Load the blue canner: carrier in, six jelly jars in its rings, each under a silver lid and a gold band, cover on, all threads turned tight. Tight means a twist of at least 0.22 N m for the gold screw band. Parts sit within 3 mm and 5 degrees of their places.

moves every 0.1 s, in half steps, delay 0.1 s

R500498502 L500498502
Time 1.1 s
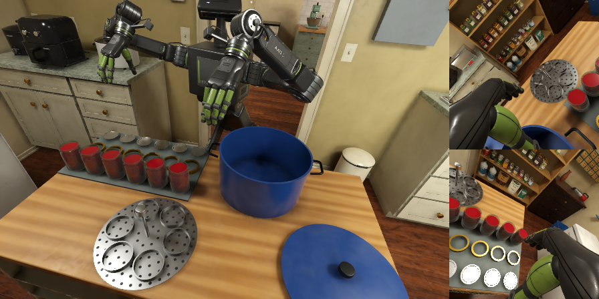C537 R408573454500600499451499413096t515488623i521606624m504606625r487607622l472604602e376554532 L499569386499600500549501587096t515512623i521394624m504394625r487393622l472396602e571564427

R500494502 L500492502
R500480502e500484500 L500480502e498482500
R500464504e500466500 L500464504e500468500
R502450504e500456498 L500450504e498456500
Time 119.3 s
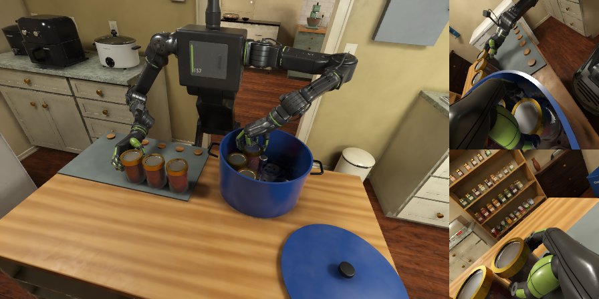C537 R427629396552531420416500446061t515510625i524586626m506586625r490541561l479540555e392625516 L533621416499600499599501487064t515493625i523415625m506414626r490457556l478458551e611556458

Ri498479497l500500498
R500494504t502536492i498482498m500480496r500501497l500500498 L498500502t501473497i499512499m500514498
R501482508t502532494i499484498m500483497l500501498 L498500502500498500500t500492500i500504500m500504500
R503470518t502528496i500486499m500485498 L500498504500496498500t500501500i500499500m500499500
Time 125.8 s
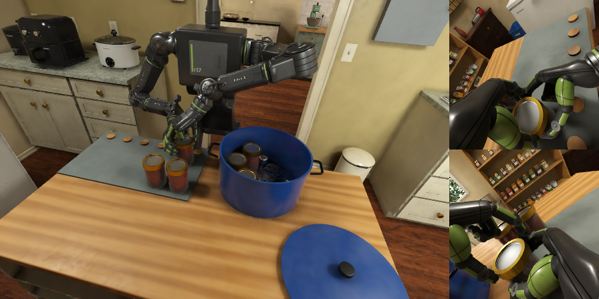C537 R467630421571531437434500425062t515509624i523585625m506585625r490543556l478542551e395626521 L468621422500600500594500533064t515493624i524414625m506415625r490457556l478458551e561543422

R500498498500482500500 L500504500502550498500t503461492i498519498m500518497
R500498498500484500500 L500504500502546498500e504526496
R502498498500482500500 L500504502502550498500e521578491
R502500496500478500500t501533494i500484499m500483497 L502504504502560498500e515612489
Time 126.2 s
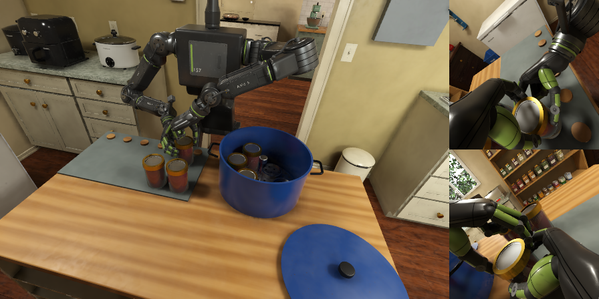C537 R467630421579531447444500417062t515509624i523585625m506585625r490543556l478542551e387621518 L468621422500600499600500496064t517493624i523414625m505415625r490457556l478458551e561540423

R502498496500476500500 L502504504504568498500t501462493i499518499m501516497e499612492
R502498496500472500500 L502504502504578498500
R500500494498468500500 L502504502502590498500t500464494i499517499
R500500494498466500500 L500504504502596498500t500465494m500515498
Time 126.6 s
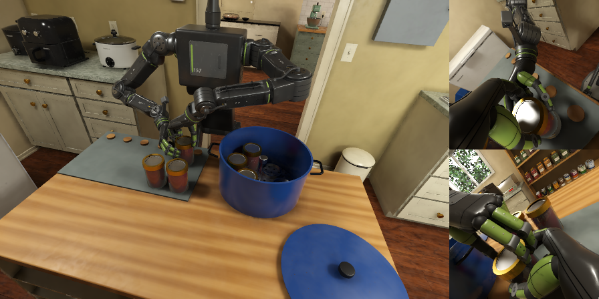C537 R467630421587531462460500408062t515509624i524585625m506585625r490543556l478542551e380614513 L468621422499600499584500446064t517493625i524414625m506415625r490457556l478458551e561561421

R500498496500466500500 L500504504502598498500e409516490
R500498494500466500500 L500504504502598498500
R500498494500466500500 L500502502500598498500t500464493
R502498494500466500500 L502502502500598498500e402486505
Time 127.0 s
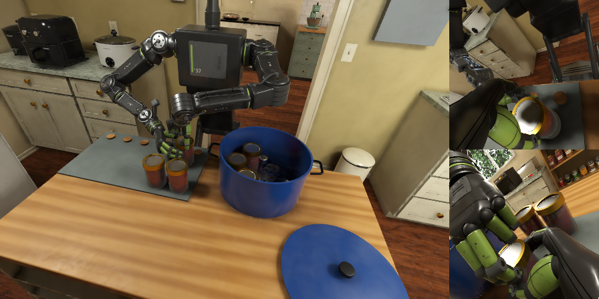C537 R467630420594530485484500401062t515509624i524585625m506585625r490543556l478542551e372605504 L468621422499600500528500404064t517493625i524414625m506415625r490457556l478458551e544565419

R502498494500466500500 L502502502500598498500
R502498494500466500500 L502502502500598498500e413484514
R502498496498466502500 L500500502500598498500
R502498498498470502500 L500500504500586498500t500466494m500516497
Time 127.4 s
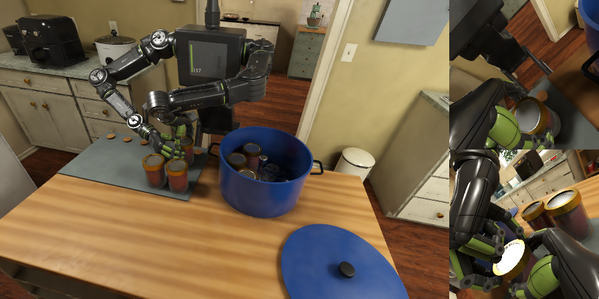C537 R466630420595530508508500400062t515509624i524585625m506585625r490543556l478542551e369594493 L468622422499600501458500409064t516492624i524413625m506414625r490457556l478458551e526563421

R502498498500476500500t500532494i499485499m500484497 L502500504498566498500
R504498500500484500500 L502500502498540498500t499467495
L504498502498518498500t495467494m501515497
Lt491466494m502514498
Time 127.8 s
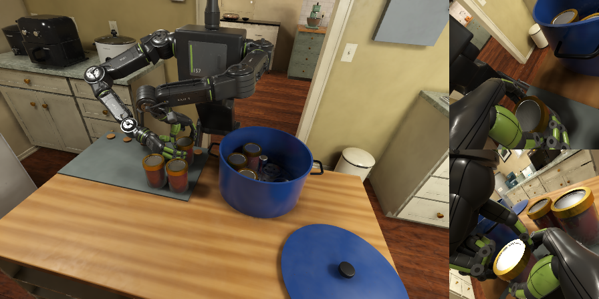C537 R466630419593530520521500402062t516509625i523585625m506585625r490543556l478542551e370589485 L468622422500600501426500433064t523493625i522413625m504416625r490457556l478458551e518562423

hold
Rt499530495i500486499m500485498 L504500500500504500500t489465493
Rt499515499i500493500m500493499
Rt500499500i500501500m500500501 Lt488465493i501519498m503515497
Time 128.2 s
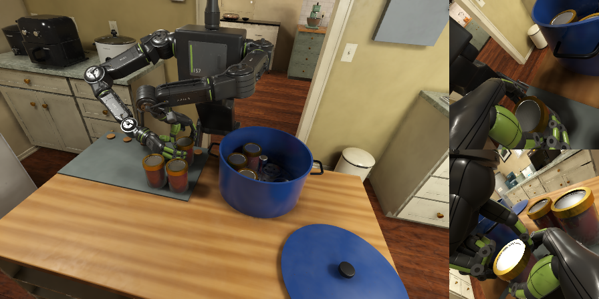C537 R466630419593531520521500402062t516509625i524585625m506585625r490543556l478542551e370589485 L468622422500600501426500433064t521492624i522413625m504415625r490457556l478458551e517562423

R502496504t500498500i500502500m500502500
Rt500496500i500504500m500504500 L502498502
R500496502500502500500t500488499i500511500m500511499r500499502l500499501 L502486502t500467494i499517499m500518497
R496496502500510500500t500483498m500513500r500499504l501497503 L504468502t505469495i498515499m500517497
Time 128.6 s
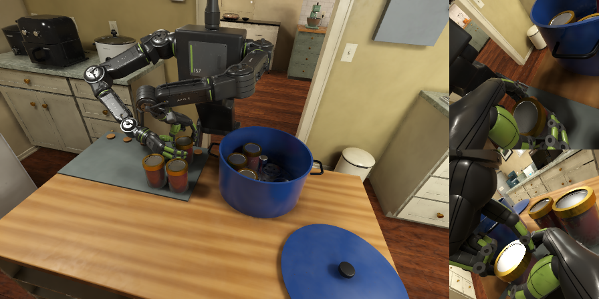C537 R466629420593531521522500403070t516504625i524589626m506589625r490543556l478542551e370588485 L468622422500600501425501434063t506492623i525414625m507413625r490457556l478458551e517562423

R489498509500522500500t500488499i500508500r500497505l500498505 L514436499500488500500t508471496i497514499
R481498517500534500500t500497500i500504500r500499506l500499503 L526406494500466500500t509472497i497513499m499516498e537448489
R475498520500544500500l500500502 L536386492498440500500t508472497e557440486
R473498518500548502500r500501503l501500502 L541384489498420502500e577444487
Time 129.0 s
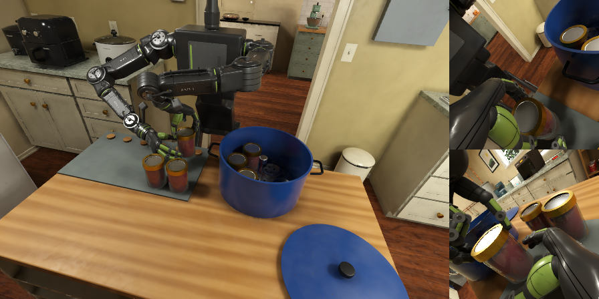C537 R463629421595530503503500400094t515491624i524600626m506600625r490540562l478539556e368592493 L471608420501600500437500422064t511493624i525414625m507413625r490457556l478458551e522555422

R471498512500548502500r500500502 L547388485500408502500t505469495i498515499e594450492
R466498500500546500500t499501501r500500502l500500502e524554583 L555390480500402502500t504467495m500516497e606450499
R459496489500544500500l500500502e526544560 L569400475500398500500t505464494i498517499m500517497e625456510
R456494477500540498500e525534540 L588422470502396500500t505463493i497518498m499518496e644468522
